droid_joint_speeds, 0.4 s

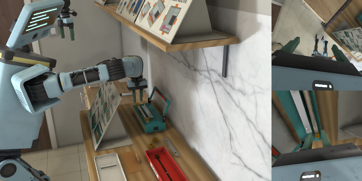R joints 123 33 -115 72 -76 75 -28, 607 -264 113, 0 0 -100, -89 46 0, 28. L joints 148 34 -85 87 -61 115 -120, 451 193 455, 0 0 -100, 0 -100 0, 110. Torso joints 438. Base. Camera -401 -1426 799, 60 70 -38, 74 -67 -5

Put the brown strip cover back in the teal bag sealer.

[0.22, 0.68, -0.15, 0.67, -0.16, -0.04, -0.01, 0.74, 0.02, 0.00, 0.01, -0.01, 0.00, 0.01, 0.00, 0.00, -0.006, 0.000, 0.000, 0.000]
